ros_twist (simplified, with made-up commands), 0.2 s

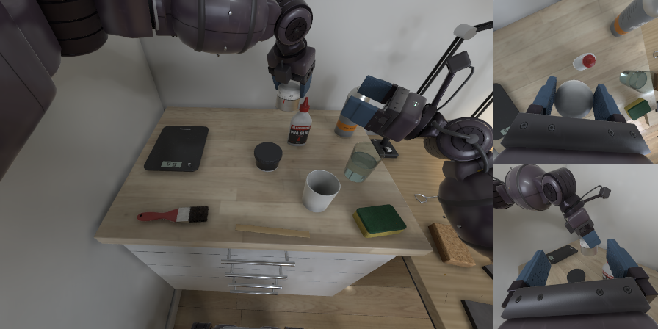R 565 -207 270, 57 81 14, 82 -58 1, 94. L 698 -96 225, 35 -23 -91, -55 -84 0, 61. Camera 184 3 474, 68 3 -74, 4 -100 0

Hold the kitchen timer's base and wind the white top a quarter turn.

right_twist: {linear: {x: -0.010, y: -0.017, z: -0.002}, angular: {x: 0.00, y: 0.00, z: 0.00}}
right_gripper: {position: 0.094}
left_twist: {linear: {x: 0.144, y: 0.095, z: -0.192}, angular: {x: 0.02, y: -0.04, z: 0.93}}
left_gripper: {position: 0.051}
